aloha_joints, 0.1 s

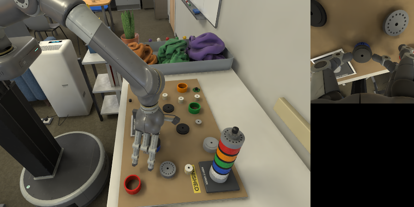R joints 25 67 -6 62 -11 59 68, 675 -341 51, -1 -3 -100, -41 -91 3, 52, tips 0 -38 162, 30 107 170, 0 37 164, -30 107 170. Torso joints 845. Base. Camera 674 -765 626, 4 75 -67, 99 -10 -5
[0.440, 1.173, -0.103, 1.083, -0.193, 1.033, 1.182, 0.34, 0.000, -0.038, 0.162, 0.030, 0.107, 0.170, 0.000, 0.037, 0.164, -0.030, 0.107, 0.170, 0.845, 0.000, 0.000, 0.000]

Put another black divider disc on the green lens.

[0.440, 1.173, -0.103, 1.083, -0.194, 1.033, 1.183, 0.34, 0.000, -0.038, 0.161, 0.030, 0.121, 0.160, 0.000, 0.037, 0.165, -0.030, 0.119, 0.161, 0.845, 0.000, 0.000, 0.000]
